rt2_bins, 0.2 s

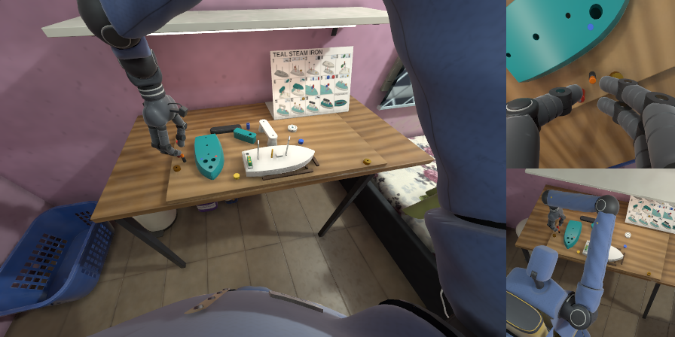R 573 290 93, 0 0 -100, -97 25 0, 20, tips 0 -22 176, 15 20 178, -15 20 178. Base. Head 3 48. Camera 134 3 479, 67 3 -74, 5 -100 0

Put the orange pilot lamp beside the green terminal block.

0 127 127 116 128 126 128 221 128 128 128 128 128 128 128 128 128 128 128 128 128 128
